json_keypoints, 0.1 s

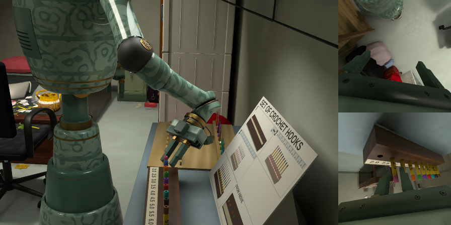R 35 -542 90, -75 -9 -66, 13 -99 -1, 24. L 300 210 83, 0 0 -100, 0 100 0, 110. Base. Camera -597 -1326 566, 59 74 -31, 78 -62 2
{"right": {"points": [124.3, -530.9, 169.4, 31.8, -520.4, 90.5, 37.5, -563.9, 90.2]}, "left": {"points": [300.1, 210.3, 202.9, 300.0, 275.4, 83.0, 300.0, 145.4, 82.9]}, "base": [0.0, 0.0, 0.000]}

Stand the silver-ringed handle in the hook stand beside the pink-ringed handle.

{"right": {"points": [124.1, -530.9, 170.4, 31.8, -520.4, 91.3, 37.6, -563.9, 91.0]}, "left": {"points": [300.1, 210.4, 203.0, 300.0, 275.5, 83.1, 300.0, 145.5, 83.0]}, "base": [0.0, 0.1, 0.000]}
